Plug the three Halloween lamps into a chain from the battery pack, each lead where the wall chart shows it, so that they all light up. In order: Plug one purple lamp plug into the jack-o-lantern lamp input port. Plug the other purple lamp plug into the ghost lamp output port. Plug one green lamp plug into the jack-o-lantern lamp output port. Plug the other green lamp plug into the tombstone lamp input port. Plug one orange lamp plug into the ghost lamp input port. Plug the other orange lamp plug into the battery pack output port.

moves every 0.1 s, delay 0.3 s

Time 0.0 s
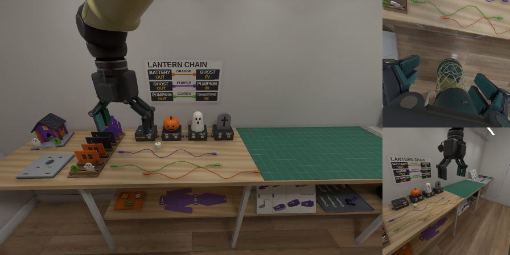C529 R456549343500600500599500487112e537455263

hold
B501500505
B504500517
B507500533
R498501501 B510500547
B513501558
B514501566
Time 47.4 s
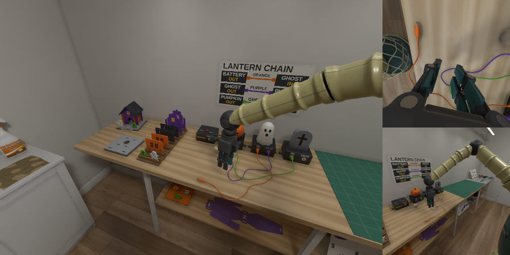C529 R536628392500600500555500583033e604505321

R483510489500496501500
R491506494
hold
hold
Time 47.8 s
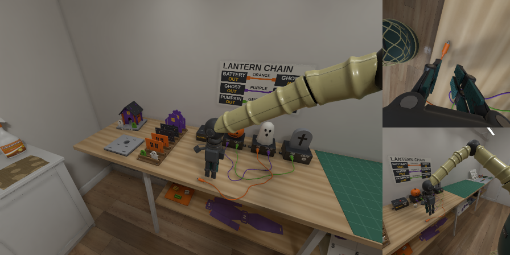C529 R523632385501600500536500593033e599506324

hold
R494510499500505500493
R489520498500510500500
R489523498500510500500
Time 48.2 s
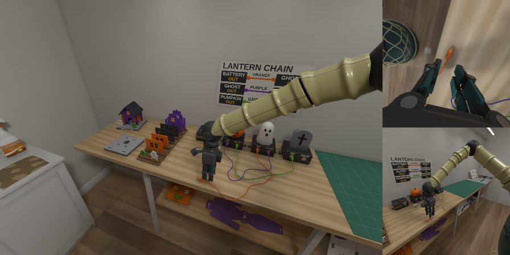C529 R521634384500600500535500594033e597506325

R494518499500506500500e490507509
R498513499
R500509500500501500500
R499505500
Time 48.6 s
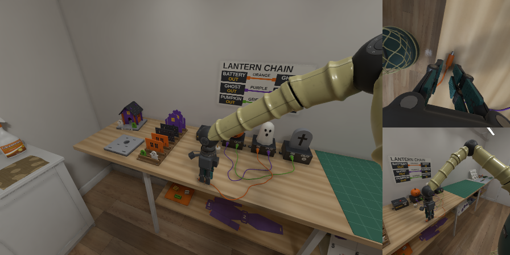C529 R518642383500600500546500589026e591508329

hold
R500501500500500500475
hold
hold
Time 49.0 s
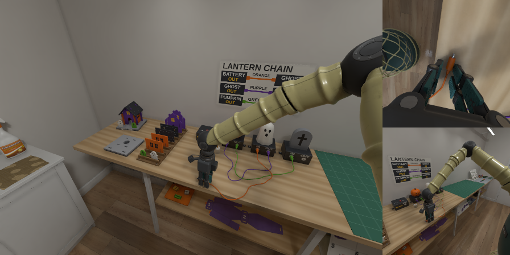C529 R517645383500600500548500588026e590509330

hold
hold
hold
R500482503500501500500
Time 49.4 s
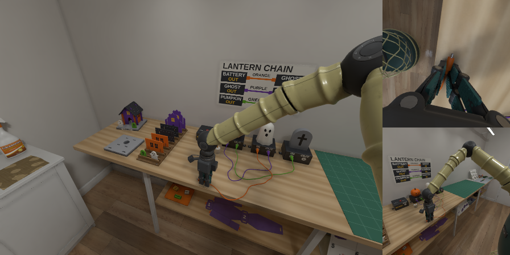C529 R517645383500600500548500588013e590509330

R500464509500504500500e507486487
R501457524500514500500e503487490
R503464540500524500500e493492497
R503479551500531500500e483500506
R503493555500535500500e476508513
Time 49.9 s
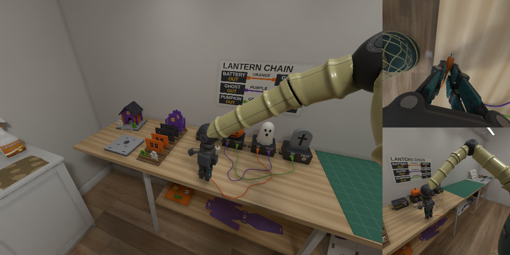C529 R517633389500600500556500583013e591505327

R504499554500536499500e473512516
R504500552501536499500e472513516
R503501552501537500500e471515516
R503502552501536500500e471519518
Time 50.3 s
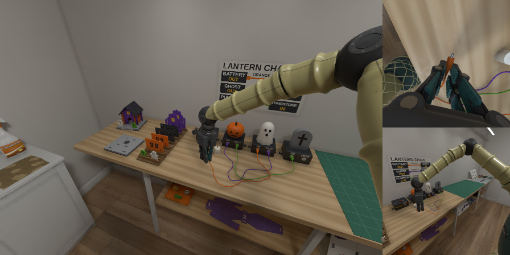C529 R519627411500600499589501545013e582508331

R505505554501535499500e472526520
R506511553501533499500e472532521
R507518546502527499500e477535519
R508521537502520499500
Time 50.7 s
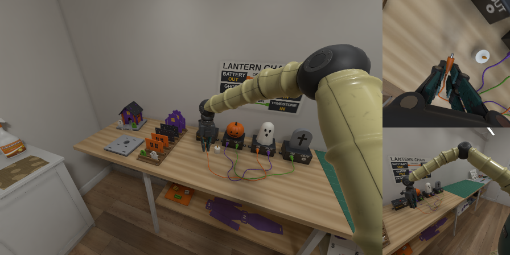C529 R522628434500600499600500493013e571517340

R507519524501511500500
R505515515501504500500
R503509507
R501504503
